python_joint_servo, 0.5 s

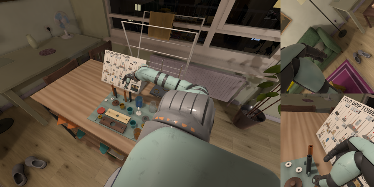R joints -17 57 16 99 69 -51 65, 391 -542 182, 38 39 -84, 71 -70 -1, 21, tips 13 16 104, 13 61 105, 5 37 62. L joints 81 86 -47 106 118 -103 73, 461 318 527, 0 0 -100, -100 0 0, 81, tips 13 10 103, 18 -89 104, 3 -90 105. Torso joints 424. Base. Head -63 46. Camera 30 -73 698, 31 -62 -72, -89 -46 0
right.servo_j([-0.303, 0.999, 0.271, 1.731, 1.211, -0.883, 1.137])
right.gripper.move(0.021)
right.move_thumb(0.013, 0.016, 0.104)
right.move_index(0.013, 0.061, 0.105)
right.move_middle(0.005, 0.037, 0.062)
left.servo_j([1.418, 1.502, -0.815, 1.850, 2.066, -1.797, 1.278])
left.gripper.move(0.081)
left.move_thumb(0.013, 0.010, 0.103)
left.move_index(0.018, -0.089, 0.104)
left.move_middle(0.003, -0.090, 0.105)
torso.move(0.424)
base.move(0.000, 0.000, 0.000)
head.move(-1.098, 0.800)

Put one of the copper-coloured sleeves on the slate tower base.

right.servo_j([-0.286, 0.949, 0.233, 1.683, 1.164, -0.831, 1.092])
right.gripper.move(0.017)
right.move_thumb(0.013, 0.018, 0.104)
right.move_index(0.012, 0.060, 0.105)
right.move_middle(0.005, 0.037, 0.063)
head.move(-1.096, 0.799)
